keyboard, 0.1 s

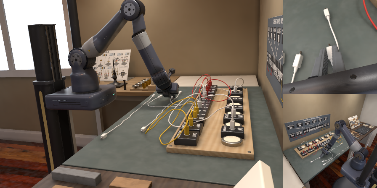R 143 347 1417, 31 59 74, 92 1 -40, 12. Base. Camera 1187, -2 22 97, 100 7 0

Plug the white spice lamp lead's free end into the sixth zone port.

> r8 q1 x12
